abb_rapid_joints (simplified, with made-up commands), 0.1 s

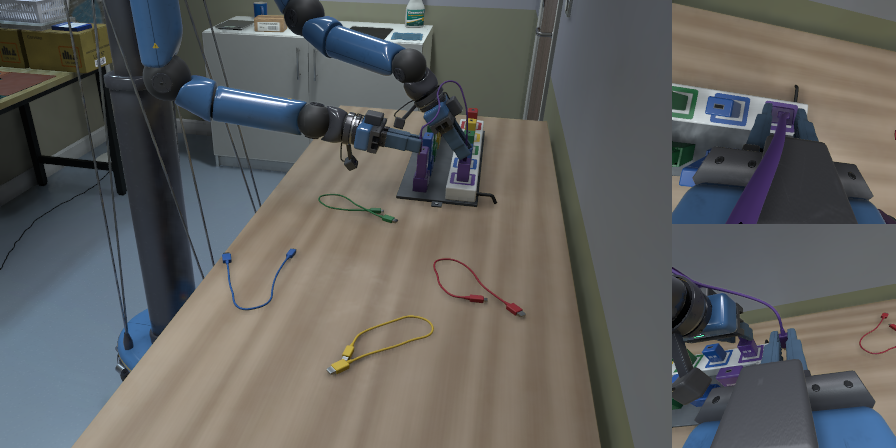R joints -14 -6 86 -99 -14 101, 596 -142 1009, 99 0 -14, 0 -100 0, 12. L joints -27 33 51 -20 -51 34, 694 -32 963, 60 -1 -80, -2 -100 0, 34. Torso joints 835. Base. Camera 725 -1372 1478, -21 85 -48, 97 24 0
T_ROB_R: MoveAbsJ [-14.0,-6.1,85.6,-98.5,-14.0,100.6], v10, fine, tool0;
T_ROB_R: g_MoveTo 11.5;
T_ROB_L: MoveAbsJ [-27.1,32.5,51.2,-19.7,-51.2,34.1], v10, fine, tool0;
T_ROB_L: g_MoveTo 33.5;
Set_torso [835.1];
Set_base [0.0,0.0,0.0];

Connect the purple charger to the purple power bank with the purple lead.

T_ROB_R: g_MoveTo 0.0;
T_ROB_L: MoveAbsJ [-27.6,29.5,58.8,-18.9,-55.8,32.8], v400, fine, tool0;
Set_base [0.2,-0.1,0.0];
